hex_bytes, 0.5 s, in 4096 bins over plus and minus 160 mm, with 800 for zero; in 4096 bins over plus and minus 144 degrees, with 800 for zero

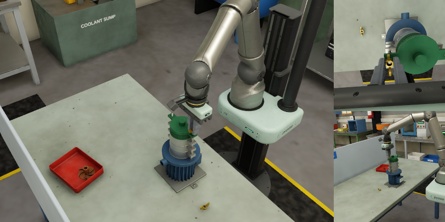R 93 832 849, 0 100 0, -60 0 80, 14. Base. Camera 1117, 0 66 75, 100 -1 0

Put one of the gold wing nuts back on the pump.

805803824800800800FFF800800800
